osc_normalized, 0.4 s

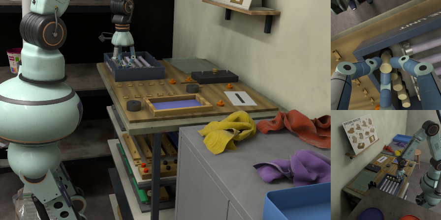R 307 194 74, 0 -1 -100, 79 61 0, 15, tips 0 -15 146, 13 8 146, -14 7 147. Base. Camera -3 -1356 495, 29 88 -37, 95 -30 3

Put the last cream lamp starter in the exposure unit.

[-0.002, 0.000, -0.057, 0.000, 0.000, 0.000, 1.00, 0.000, 0.000, 0.000, 0.000, 0.000, 0.000, 0.000, 0.000, 0.000, 0.000, 0.000, 0.000]
